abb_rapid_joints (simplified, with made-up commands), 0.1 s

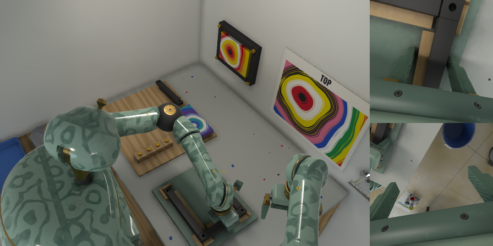R joints 123 41 -104 89 -109 114 -43, 524 -236 252, -1 0 -100, 78 -62 -1, 110. L joints 95 -3 -105 87 104 -92 128, 446 -78 33, 19 3 -98, 12 -99 0, 52. Torso joints 308. Base. Camera 75 -510 1118, 31 60 -74, 89 -46 0
T_ROB_R: MoveAbsJ [123.2,40.5,-104.3,88.6,-108.9,114.3,-43.2], v10, fine, tool0;
T_ROB_R: g_MoveTo 110.0;
T_ROB_L: MoveAbsJ [95.3,-3.4,-104.9,86.7,103.9,-92.1,127.6], v10, fine, tool0;
T_ROB_L: g_MoveTo 52.0;
Set_torso [307.7];
Set_base [0.0,0.0,0.0];

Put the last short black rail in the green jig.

T_ROB_L: MoveAbsJ [96.1,-3.5,-104.5,86.9,104.9,-92.6,127.8], v40, fine, tool0;
